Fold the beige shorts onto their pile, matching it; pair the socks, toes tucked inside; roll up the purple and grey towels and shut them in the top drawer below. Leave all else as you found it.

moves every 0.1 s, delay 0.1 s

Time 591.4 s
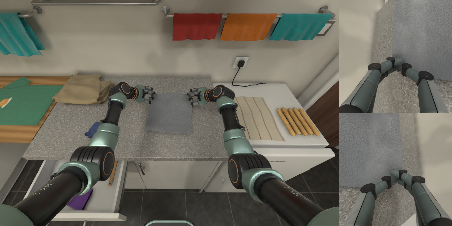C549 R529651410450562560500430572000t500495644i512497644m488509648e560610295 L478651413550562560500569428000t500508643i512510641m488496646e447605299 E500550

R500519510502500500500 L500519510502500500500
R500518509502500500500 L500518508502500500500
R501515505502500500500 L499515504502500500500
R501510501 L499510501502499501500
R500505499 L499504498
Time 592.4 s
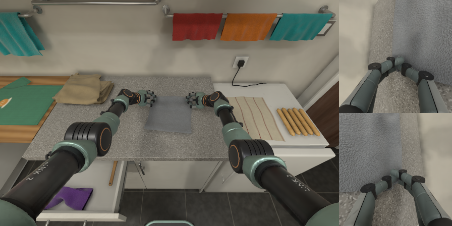C549 R529661415450560562500428570000t500495644i512497644m488509648e561604301 L478661418550560563500572431000t500508643i512510641m488496646e446593308 E500550

Rt500523485i500486491m500476487 Lt500479488i500507495m500520489
R500497497t500507494i500503498m500491494 L500497496t500494496i500491502m500504496
R500496497t500486500i500516501m500509498 L500496495t500511501i500472505m500486500
R500496496t500479502i500521502m500516499 L500495494t500518502i500467505m500480500
R500494496t500477503i500520503m500517500 L500493494t500521504m500479501
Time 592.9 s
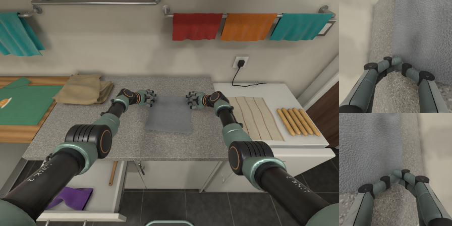C549 R529660414450560562500428570010t500485644i512509645m488515646e561605300 L478660417549560563500572431011t500516644i512490645m488486646e447596306 E500550

R500493495t500486501i500516502m500511500 L500492494t500512502m500488501
R500491495t500496500m500504500 L501491494t500504501m500496501
R499490495i500505500 L501489494
R499487494 L500487493t500499500m500501500
R500486492t500501500m500499500 L499485492
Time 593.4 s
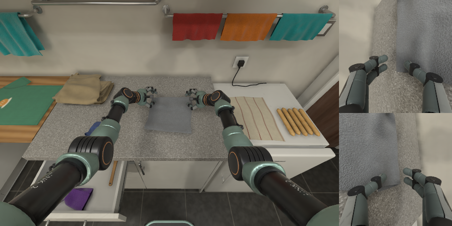C549 R529656412450560562500428570035t500473645i512525647m488526647e561608297 L478656415549560563500572431035t500527646i512475646m488474647e447603300 E500550

R500486490499500500500 L499486490498500500500
R499488487497500500500 L500488487496500500500
R498489482494500499500 L500490482494500500500
R497490475491500499500 L499489477491500500500
R496490471489501500500 L499490472489500500500
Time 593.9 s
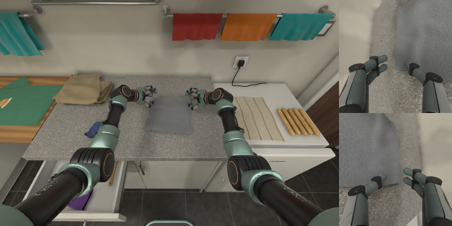C549 R529651405450566557499434575034t500473645i512525647m488525647e560614291 L478651408549566557500566424034t500526646i512475646m488475647e447610294 E500550

R495492470489501500500 L498491471489500500500
R496494470489500500500 L498494471490500501500
R496496470489500499500 L498495472490500501500
R497497471489500499500 L499498472489500501500
R496499471489500500500 L499499472488500501500
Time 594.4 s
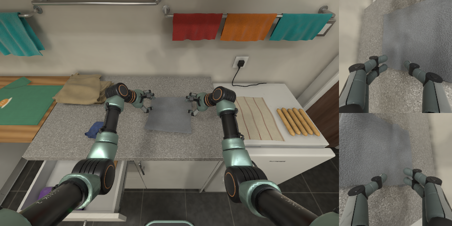C549 R527649389452576544500450587034t500473645i512525647m488525647e557618285 L477648393548576544500550413034t500526646i512475646m488475647e448615288 E500550

R496500472489500501500 L499501473489500501500
R496503471488499501500 L499503472489500501500
R497504471489499500500 L499504472489500501500
R497506471489500500500 L498505473489500501500
R496507470489500500500 L498507472488500501500
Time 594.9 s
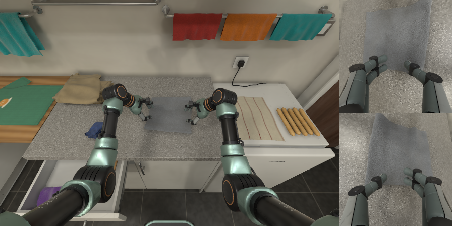C549 R525651374451583528500468595034t500473645i512525647m488525647e556621280 L476650379546584528500532405034t500526646i512475646m488475647e448618284 E500550

R496508472489500500500 L498508473489500501500
R497508475491500500500 L499508476491500501500
R498506481493500500500 L499506481493500501500
R499503488496499500500 L500503489496500500500
L500501495498500500500
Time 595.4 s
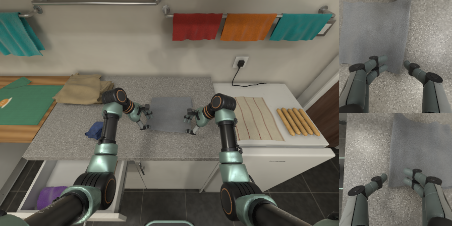C549 R524655363452586516500482598034t500473645i512525647m488525647e554623276 L476654368545588516500518402034t500526646i512475646m488475647e449620281 E500550

hold
hold
R500499499
R500501499 L500500498
R499503498 L501503498500500501500
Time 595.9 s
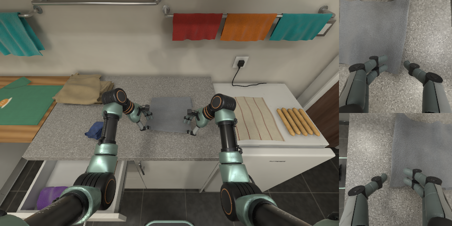C549 R524655363451586515500482598034t500473645i512525647m488525647e554623276 L475655368545588515500517401034t500526646i512475646m488475647e449620281 E500550

R498507498499500500500 L502507497
R497510498499500499500 L503510497499500502500
R497512498 L502513497498499503500
R498513498499500499500 L503512498498499503500
R499513498499501499500 L502512498
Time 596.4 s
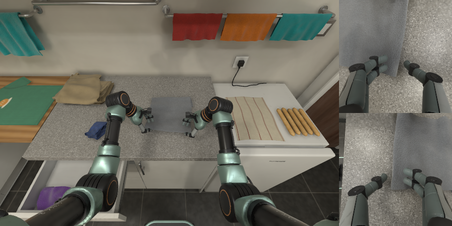C549 R523661362452587514499484599034t500473645i512525647m488525647e553623275 L477660367542590513500515401034t500526646i512475646m488475647e451620280 E500550

R500512498 L501512498500500501500
R500511498 L500512498500500501500
R500508499 L500508499
R500505499 L500504499
hold
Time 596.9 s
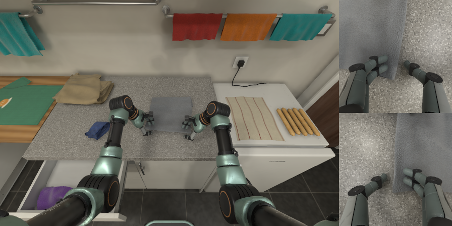C549 R523665362453587514500484599034t500473645i512525647m488525646e553623275 L477665367541590513500515401034t500526646i512475646m488475647e451620280 E500550

R500502499m500501500
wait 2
R500502501501500500500t500505500i500495500m500496500 L500501501500500500500t500495500i500505500m500505500
R500502502502500500500 L500501502501500500500
R500502502503500500500i500495500 L500501502502500500500t500495500m500505500
R500502502503500500500t500504500i500495500m500497501 L500501502503500500500t500495500i500505500m500505500
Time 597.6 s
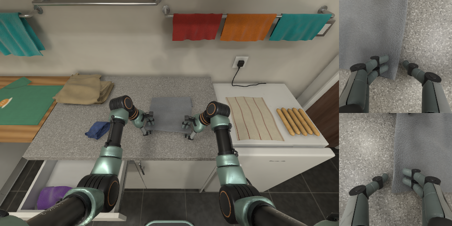C549 R523665363453587516500482598026t500478645i512521647m488521646e553623275 L477665368541590515500517401026t500522646i512479646m488479646e451620280 E500550

R500502502503500500500t500504500i500495500m500497501 L500501502503500500500t500495500m500504500
R500502502504500499500t500504500i500495500m500497501 L500501502503500500500t500495500i500505500m500504500
R500502502505500499500t500504501i500495500m500496501 L500501502504500500500t500495500i500505500m500504500
R500502502505500500500t500504501i500495500m500496501 L499500502505500500500t500495500i500505500m500504501
R500502502t500504501i500495500m500496501 L499500502t500495500i500505500
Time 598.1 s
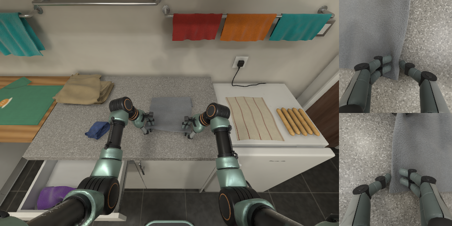C549 R523665365453586522500475597014t500484645i512514647m488515646e553624273 L477666370541589521500523403014t500515646i512485647m488484646e452621278 E500550

R500502503501500500500t500505500i500495500m500496500 L500501502t500494500i500505500m500504501
Rt500506500i500495500m500495500 L500501502t500494500i500506500m500505500
R500502501t500506499i500495500m500495500 L500501502t500493500i500506500m500506500
Rt500507499i500494500m500499500 Lt500493499i500506499
Rt500502499i500494500 Lt500492499i500507499m500501500
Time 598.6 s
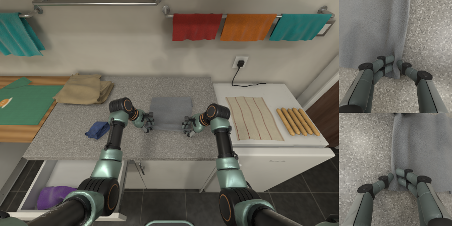C549 R523665366453585524500473596005t500488646i512508647m488512647e553624273 L477665371541589523500525403003t500510647i512490648m488489647e452621279 E500550

Rt500501499i500493499m500500499 Lt500496498i500507499
Rt500508497i500494497m500493498 Li500508499
Rt500521490i500487492m500484494 Lt500488495i500507497m500507498
Rt500530482i500479487m500476489 Lt500476488i500515492m500515494
Rt500531480i500476486m500474488 Lt500467480i500523487m500523489
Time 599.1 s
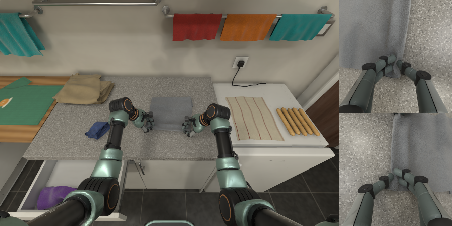C549 R523665366453585524500473596000t500491645i512505647m488512647e553624273 L477665371541589523500525403002t500509647i512492648m488489647e452621279 E500550

Rm500476488 Lt500465477i500526485m500525487
R501502498 L500500499t500466477
R501497499t500527482 L500495499
R501490499500500500500 L500489500
R500482501501500500500 L500481501502500499500
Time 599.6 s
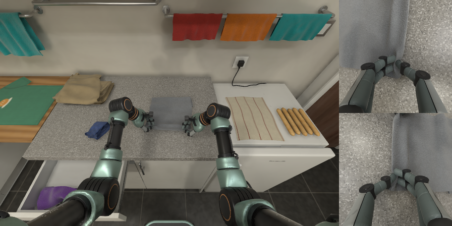C549 R523663366453585524500473596000t500493644i512504646m488509646e553624273 L477663371541589522500524403000t500508647i512492647m488489646e452621278 E500550

R500476503503500500500 L500475502504500498500
R500472504504500500500 L500473502505501498500
R501472505504500500500 L501472503505501498500
R501472506504500500500 L501472503505501497500
R502474506504500500500 L501474503504501497500
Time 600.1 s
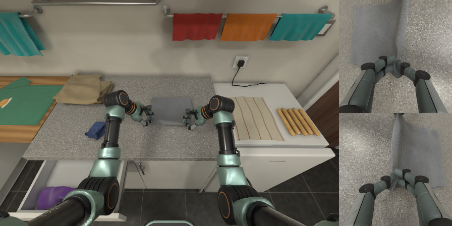C549 R523650369453583529500467594000t500493644i512504646m488509646e552623275 L477650373544585529500532405000t500508647i512492647m488489646e451621279 E500550

R502473504503500500500 L501473502504501498500
R502472503504500500500 L502472501504501498500
R501472501505499501500 L502472499505501497500
R501472499506499502500 L501472498507501497500
R502473498507498503500 L501473497507502497500
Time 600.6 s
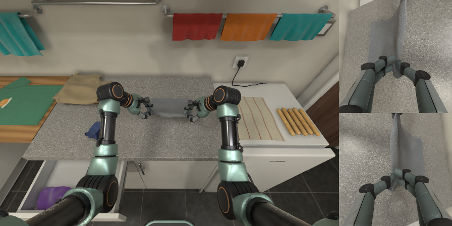C549 R524636371452580535500460591000t500494644i512504646m488509646e552622277 L478636373548580536500541409000t500508647i512492647m488489647e450621279 E500550

R502473498507498503500 L501474497506502497500
R503472498506498503500 L502472497506502497500
R502472499506499503500 L501472496507501497500
R502473499506499503500 L501473496506501497500
R502473498506498503500 L501473496506502497500
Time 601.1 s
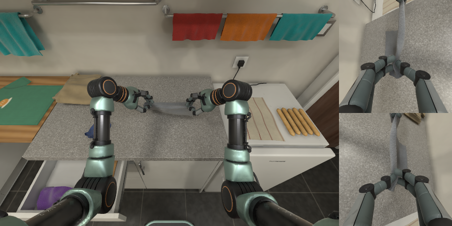C549 R525622371447573543500449586000t500494644i512504646m488509646e556622278 L479622372553573543500551414000t500508647i512492647m488489647e449621279 E500550

R502473498506498503500 L501472496506502497500
R502473499506498503500 L501473495506502497500
R502473499506498503500t500527483 L502473495506502497500
R502473498506498503500 L501473495506502497500
R501473495507497504500 L501472493507503496500
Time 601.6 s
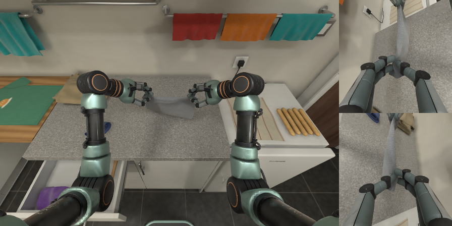C549 R526607370441564548500439580000t500494644i512504646m488509646e560621281 L479607370559564549500560420000t500508647i512492647m488489647e447620281 E500550

R501474493506496504500 L500474492506504496500
R502474492506496504500 L500475490506504496500
R502474491506496504500 L501474490506504496500
R501474489506496504500 L501475489506504496500
R501475488506497504500 L501475488506504496500
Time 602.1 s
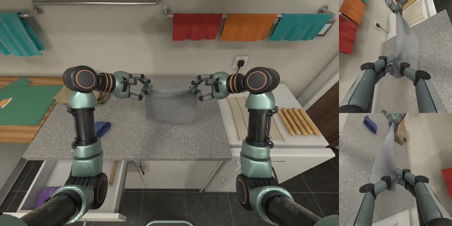C549 R526594366433554550499431573000t500495644i512504646m488509646e568620282 L480594366567555551499569427000t500507646i512492647m488489647e441619282 E500550

R501476487506497504500 L500476487505504496500
R501476486505496504500i500483489 L500475486505504496500
R501476485505496504500 L500475486505503496500
R501476486505497504500 L501476487506503496500
R501481488504497503500 L501481489505503497500
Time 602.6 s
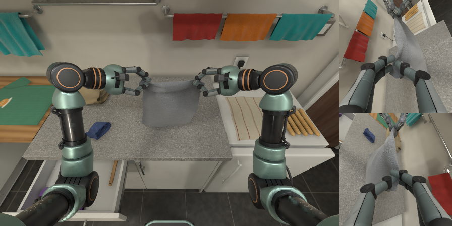C549 R527581360427545551500425566000t500496643i512496643m488510646e577619282 L481581360573545552500575434000t500507646i512492648m488489647e435619282 E500550

R500487492503498502500 L500487492503502498500
R500493496502499501500 L499493495
hold
L500499499
hold
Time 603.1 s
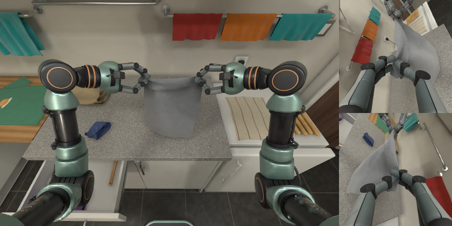C549 R527579359426543551500423564000t500496643i512496643m488510646e579618282 L480579358574544552500576435000t500507646i512492648m488489647e433618283 E500550

hold
R500499498
hold
hold
hold
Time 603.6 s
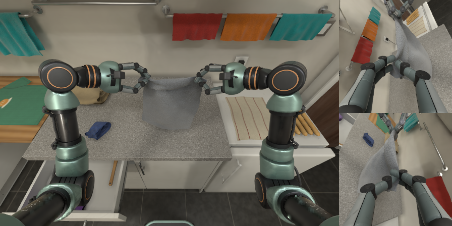C549 R527579358426543551500423564000t500496643i512496643m488510646e579618282 L481579359574544551500576435000t500507646i512492648m488489647e433618283 E500550

hold
hold
hold
hold
hold
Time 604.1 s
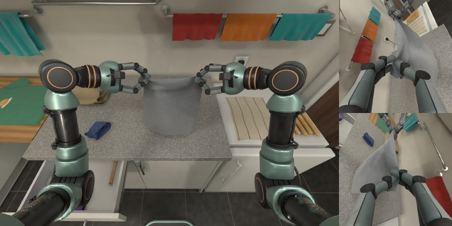C549 R527579358426543551500423564000t500496643i512496643m488510646e579618282 L481579358574544551500576435000t500507646i512492648m488489647e433618283 E500550

hold
hold
hold
hold
hold
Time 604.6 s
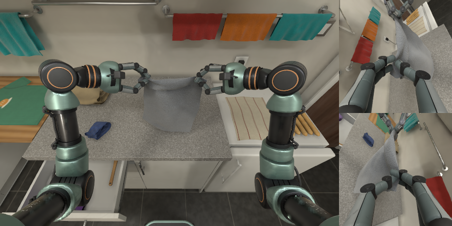C549 R527579358426543551500423564000t500496643i512496643m488510646e579618282 L481579358574544551500576435000t500507646i512492648m488489647e433618283 E500550

hold
hold
hold
hold
hold
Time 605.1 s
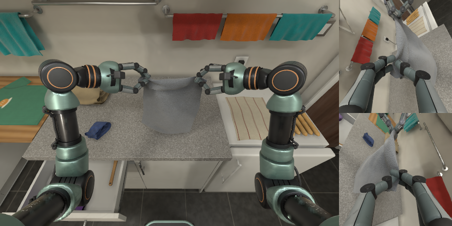C549 R527579358426543551500423564000t500496643i512496643m488510646e579618282 L481579358574544551500576435000t500507646i512492648m488489647e433618283 E500550

hold
hold
hold
hold
hold
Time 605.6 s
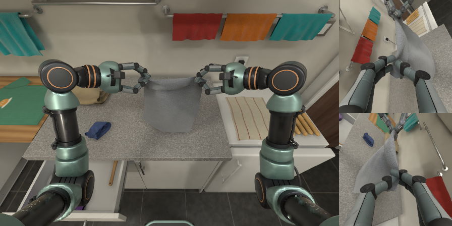C549 R527579358426543551500423564000t500496643i512496643m488510646e579618282 L481579359574544551500576435000t500507646i512492648m488489647e433618283 E500550

hold
hold
hold
hold
hold
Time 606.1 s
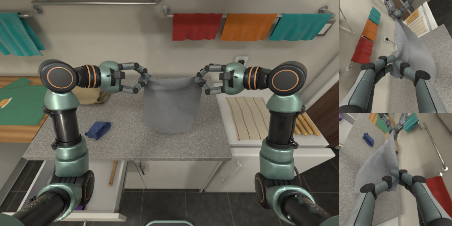C549 R527579358426543551500423564000t500496643i512496643m488510646e579618282 L481579359574544551500576435000t500507646i512492648m488489647e433618283 E500550

hold
hold
hold
hold
hold
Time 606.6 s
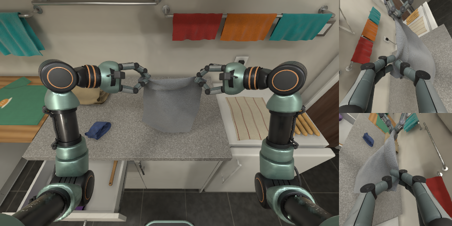C549 R527579358426543551500423564000t500496643i512496643m488510646e579618282 L481579359574544551500576435000t500507646i512492648m488489647e433618283 E500550

hold
hold
hold
hold
hold
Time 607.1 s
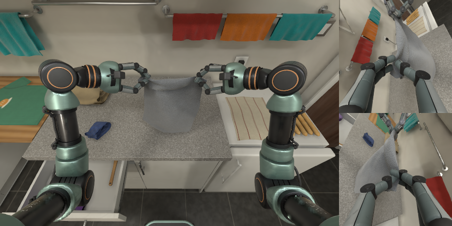C549 R527579358426543551500423564000t500496643i512496643m488510646e579618282 L481579359574544551500576435000t500507646i512492648m488489647e433618283 E500550

hold
hold
hold
hold
hold
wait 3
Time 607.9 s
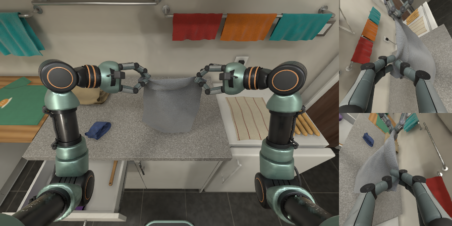C549 R527579358426543551500423564000t500496643i512496643m488510646e579618282 L481579359574544551500576435000t500507646i512492648m488489647e433618283 E500550

hold
R500500494499499500500 L500500493500501499500
R500502488498499501500 L500501488499502498500
R500503482498498502500 L499503482498502498500
R500504478498497503500 L499504478497503498500
R500505476497497503500 L500506476496503497500
R500507476496496503500 L500507477496504497500
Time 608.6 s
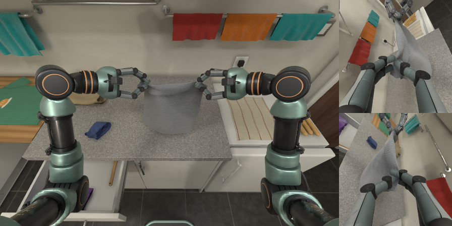C549 R527581351423542547500426567000t500496643i512496643m488510646e586619276 L481581351577543547500574433000t500507646i512492647m488489647e427620277 E500550

R500510481495496504500 L499510481495504497500
R500514487494496504500 L499514487495504497500
R500518495495498502500 L499519494495502498500
R500521501496501499500 L500520501497499500500
R500519507498503496500 L500519507498497503500
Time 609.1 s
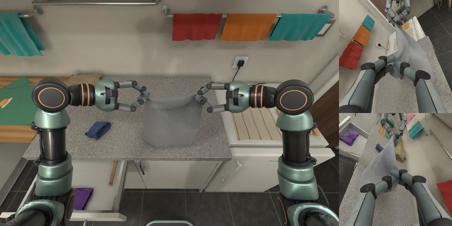C549 R527588345419543540500432573000t500496643i512496643m488510646e590621269 L480588345581543540500568427000t500508646i512492647m488489647e422623269 E500550

R500516511500504495500 L501516511500495505500
R500511515501505495500 L501511515501495506500
R500508518501505495500 L501508519501495506500
R499506521501505495500 L500506521501496505500
R499507521501504495500 L500507521502496504500
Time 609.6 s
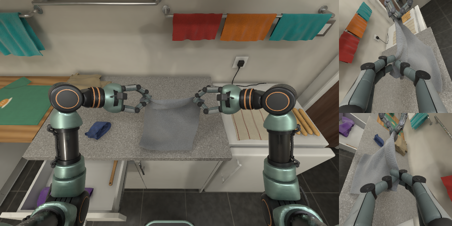C549 R527596354427550547500432573000t500497643i512496643m488510646e578624272 L481596354573550547500568427000t500508647i512492647m488489647e434624272 E500550

R499509519502504495500 L500508519502496504500
R500510518502504495500 L500510518502496504500
R500511517501504496500 L500512517501496504500
R500513516501504497500 L501513516501496504500
R500515516501503497500 L501514516501497503500
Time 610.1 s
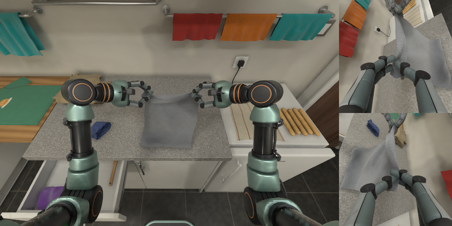C549 R527602363433553552500430572000t500497643i512496643m488510646e569624274 L480602363567553552500570428000t500508647i512492647m488489647e442624274 E500550

R500515516501503497500 L500515516501497503500
R500515516501503497500 L500515515501497503500
R500515515501503497500 L500516515501497503500
R500515514501503498500 L500516515502497502500
R500515514501503498500 L500515515502497502500
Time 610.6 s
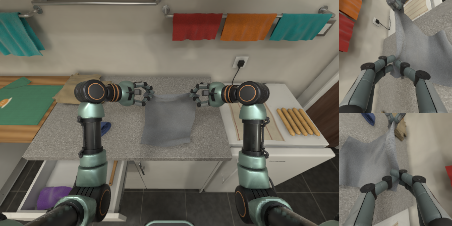C549 R527610372439556556500429571000t500497643i512496643m488510646e564624275 L481610372561556556500571429000t500508646i512492647m488489647e446623275 E500550

R500516515501503497500 L500515514501497503500
R500516516502503497500 L500515515501497503500
R500515515502502498500 L501516515501498502500
R500516515 L501516516502498501500
R500515515502501499500 L500515515502498501500
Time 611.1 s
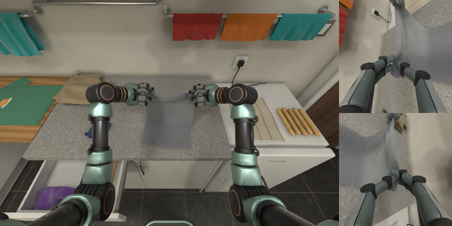C549 R527620382443557559499428569000t500497643i512497643m488510646e561623276 L481620382556557560500572431000t500508646i512492647m488489647e449623276 E500550

R500515515502502499500 L500515515502499501500
R500515515502502499500 L500515515502499501500
R500515515502502499500 L499515515502498501500
R500515515502501499500 L500516515502498502500
R500515515502501499500 L500516515502499502500
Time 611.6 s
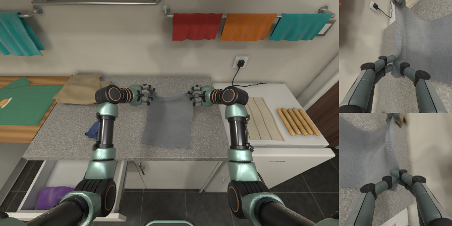C549 R527628390445556562500426567000t500497643i512497643m488510646e560622278 L480628390554556563500574433000t500507646i512492647m488489647e450621278 E500550

R501516515502502498500 L500515515502499501500
R500516515 L500515515502498501500
R500516515502501499500 L500516515
R500515515502501499500 L500515514502499501500
R501515515 L500515515
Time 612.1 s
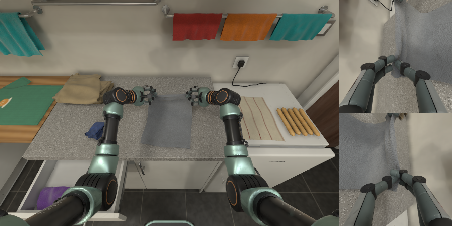C549 R527637398448555565500424565000t500497643i512497643m488510646e559620282 L481636398552555565500576435000t500507646i512492647m488489647e450619282 E500550

R500515515501501500500 L500516515
R500516515 L499515515501499500500
R500516514501501500500 L499516514502499501500
R501514514502501499500 L500515514
R501515514 L500515515
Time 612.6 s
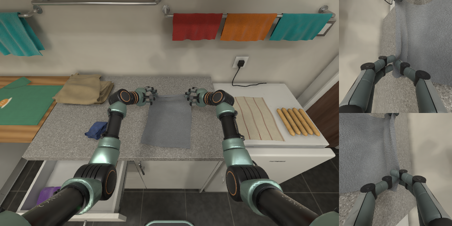C549 R527646407449554566500423563000t500497643i512497643m488510646e559616288 L480645407551555567500578437000t500507646i512492647m488489647e449615288 E500550

R500516515 L500515515501499500500
R500516515501501500500 L500516514
R500512511 L500512510501500500500
R500507506 L500507507
R500502502
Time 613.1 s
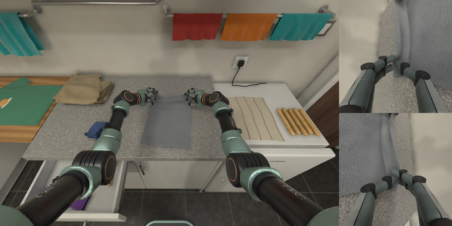C549 R527654414449554568500422562000t500497643i512497643m488510646e559610295 L480653414550554568500578438000t500507646i512492647m488489647e448608296 E500550

R500499499 L500500499
hold
L500498498
hold
hold
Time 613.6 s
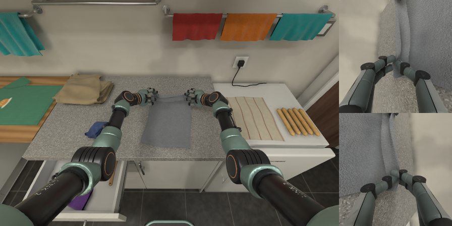C549 R527654415450554568500422562000t500497643i512497643m488510646e559609296 L480654415550554568500578438000t500507646i512492647m488489647e448608296 E500550

R500500498 L500501498
R500502497 L500502497
R500505495 L500504496
R500506493 L500505496
R499506492 L499506495
